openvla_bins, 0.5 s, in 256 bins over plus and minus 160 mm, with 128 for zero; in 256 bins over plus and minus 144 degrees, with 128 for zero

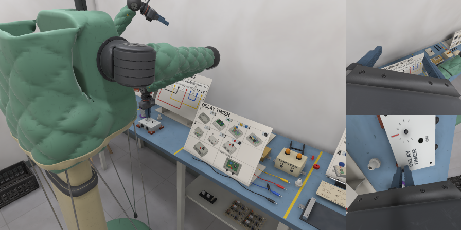R -174 7 1600, 1 87 49, -71 35 -61, 8. L -50 -586 1423, 83 31 46, 23 55 -80, 110. Base. Camera 840, -1 -87 -49

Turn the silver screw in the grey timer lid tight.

128 128 128 128 174 154 0 128 128 128 128 128 128 255 128 128 128
